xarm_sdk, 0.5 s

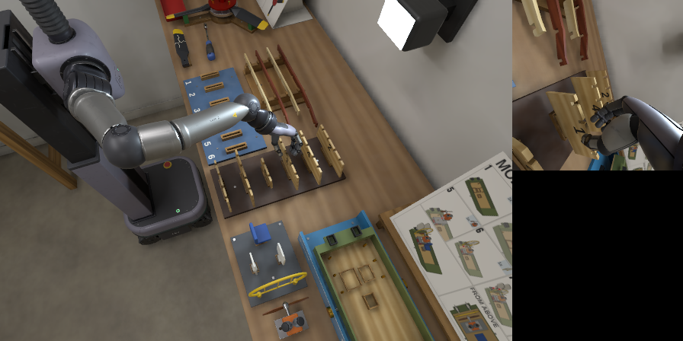R 539 -405 98, -2 -42 -91, 100 3 -4, 22, tips 13 22 105, 18 56 105, 3 57 105, -10 57 102. Base. Camera 333 -822 843, 12 46 -88, 95 -32 -4
arm.set_servo_cartesian([538.8, -405.2, 97.6, -177.5, 24.9, 93.0])
arm.set_gripper_position(227)
arm.move_thumb(12.6, 22.5, 104.5)
arm.move_index(17.6, 56.4, 104.9)
arm.move_middle(3.4, 56.9, 104.8)
arm.move_ring(-10.4, 56.9, 102.3)
base.move(0.0, 0.0, 0.0)

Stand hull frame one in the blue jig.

arm.set_servo_cartesian([539.8, -404.2, 67.3, -177.7, 25.2, 93.0])
arm.set_gripper_position(233)
arm.move_thumb(12.7, 22.2, 104.6)
arm.move_index(17.6, 56.6, 105.0)
arm.move_middle(3.4, 57.1, 104.9)
arm.move_ring(-10.4, 57.6, 102.4)
